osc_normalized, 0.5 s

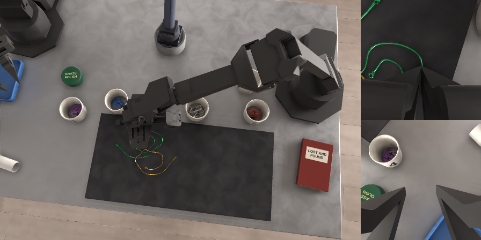R 295 -359 147, 28 32 -90, 75 -67 0, 34. L 310 -16 12, 4 -10 -99, -96 -27 -1, 0. Camera 451 153 831, -23 -7 -97, -24 97 -1

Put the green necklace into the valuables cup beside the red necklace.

[0.000, 0.000, 0.000, 0.001, 0.003, 0.001, -0.04, -0.009, 0.004, 0.142, -0.060, -0.004, -0.031, 1.00]
